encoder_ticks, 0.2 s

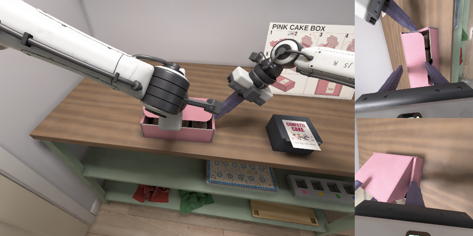R joints 92 42 -100 79 -61 62 -145, 557 -140 941, 6 51 -86, -9 -85 -51, 0. L joints 120 10 -119 113 61 -64 18, 526 0 1012, 70 -7 -71, -71 7 -70, 78. Torso joints 372. Base. Head 0 46. Camera 149 0 1342, 70 0 -72, 0 -100 0
3100,2524,906,2946,1351,2755,394,0,3414,2167,689,3332,2740,1324,2255,78,372,0,0,2048,2048,2570

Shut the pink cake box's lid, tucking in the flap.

3095,2517,901,2941,1345,2754,394,0,3392,2162,675,3328,2707,1327,2270,64,372,0,0,2048,2048,2570
